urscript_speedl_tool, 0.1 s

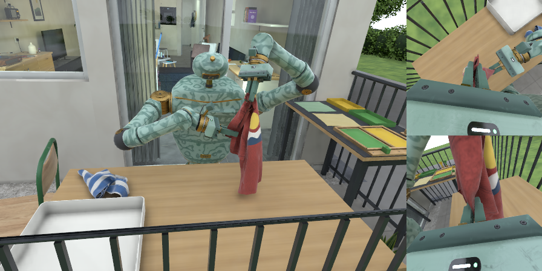R 142 413 899, 96 28 3, 4 0 -100, 4. L 176 257 864, -22 83 -51, -75 19 63, 7. Base. Camera 1461, 2 43 90, 100 -4 0

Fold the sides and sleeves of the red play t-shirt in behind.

speedl(in_tool([0.002, 0.005, -0.090, -0.06, -0.18, -0.03]), a=5) # right
rq_move(251) # right
speedl(in_tool([-0.009, 0.010, -0.002, -0.05, 0.00, 0.19]), a=5) # left
rq_move(238) # left
set_base([0.000, 0.000, 0.00])
